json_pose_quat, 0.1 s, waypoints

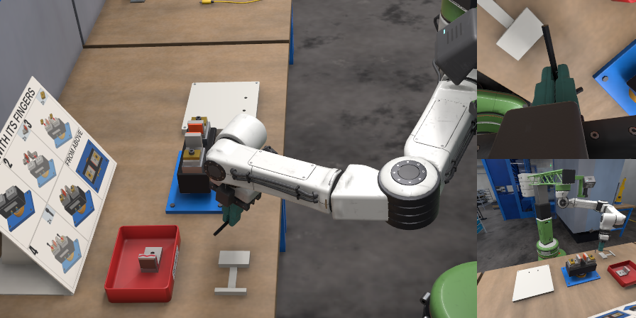R 825 -73 86, 11 -17 -98, 52 -83 20, 6. Base. Camera 1137 988 1117, -24 -75 -62, -93 36 -8
{"arm": {"position": [0.825, -0.073, 0.086], "rotation": [0.097, 0.956, 0.275, 0.031], "gripper": 0.006}, "base": [0.000, 0.000, 0.000]}

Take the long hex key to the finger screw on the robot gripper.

{"arm": {"position": [0.809, -0.158, 0.141], "rotation": [-0.076, 0.997, -0.024, 0.007], "gripper": 0.000}}
